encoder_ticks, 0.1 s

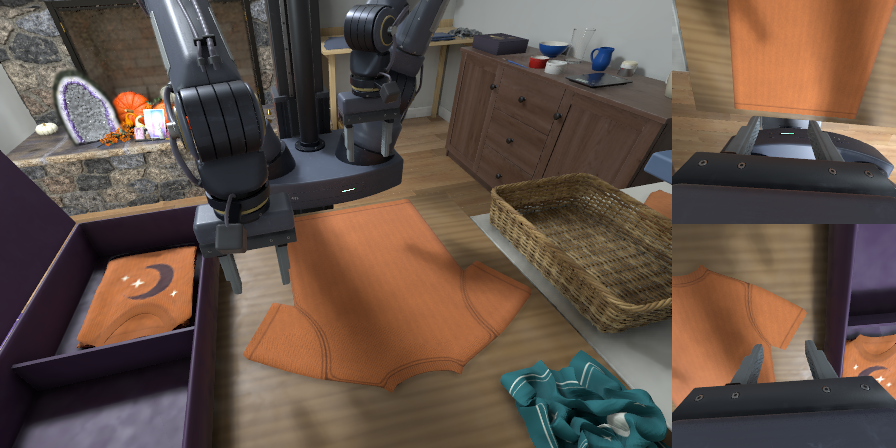R joints -18 41 -15 78 -11 65 11, 550 -166 144, 0 1 -100, 0 -100 -1, 55. L joints -14 11 28 125 -23 62 56, 279 76 175, 0 1 -100, 0 -100 -1, 64. Torso joints 461. Base. Camera 888 -129 485, -77 17 -61, 23 97 -3
1839,2510,1878,2930,1923,2792,2178,55,1887,2175,2362,3467,1782,2751,2686,64,461,0,0,2048

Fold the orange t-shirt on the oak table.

1856,2526,1876,2938,1924,2766,2172,51,1817,2271,2368,3463,1738,2696,2811,58,461,0,0,2048
